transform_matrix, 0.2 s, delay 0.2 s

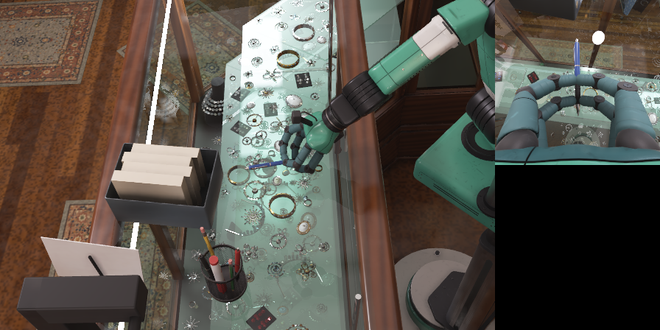R 313 485 16, 41 55 -73, 80 -60 0, 0, tips 18 -7 130, 18 5 130, -18 10 131, -18 -10 131. Camera -289 1034 1139, 47 -34 -81, -69 -72 -10
matrix: 0.436 0.803 0.406 0.313 0.590 -0.596 0.546 0.485 0.680 0.002 -0.733 0.016; gripper: 0.000; thumb: 0.018 -0.007 0.130; index: 0.018 0.005 0.130; middle: -0.018 0.010 0.131; ring: -0.018 -0.010 0.131

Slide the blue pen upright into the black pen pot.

matrix: 0.436 0.803 0.406 0.311 0.588 -0.596 0.547 0.490 0.682 0.000 -0.732 0.041; thumb: 0.018 -0.006 0.130; index: 0.018 0.004 0.129; middle: -0.018 0.005 0.128; ring: -0.018 -0.005 0.128
